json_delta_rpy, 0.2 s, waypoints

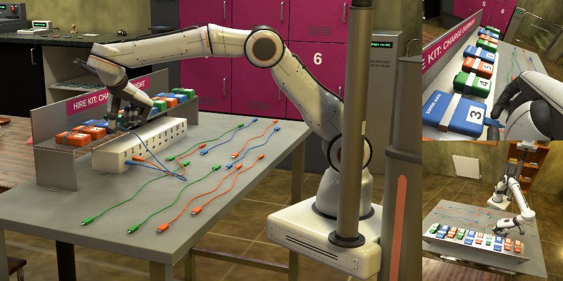R 628 340 943, 26 5 -97, 21 -98 1, 3, tips 21 50 153, 26 85 157, 9 64 89, -14 61 79, -31 60 72. Base. Camera -793 1290 1401, 70 -65 -28, -68 -73 0

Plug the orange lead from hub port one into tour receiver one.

{"arm": {"position": {"x": -0.7, "y": -0.4, "z": 4.3}, "grip": 0.04, "thumb": {"thumb_x": 1.5, "thumb_y": -2.5, "thumb_z": 0.9}, "index": {"index_x": -0.4, "index_y": 1.2, "index_z": 0.1}, "middle": {"middle_x": 0.0, "middle_y": -1.0, "middle_z": 5.5}, "ring": {"ring_x": 0.0, "ring_y": -1.0, "ring_z": 3.5}, "little": {"little_x": 0.0, "little_y": -1.5, "little_z": 3.5}}, "base": {"forward": -0.2, "left": -0.1, "turn_left": 0.0}}
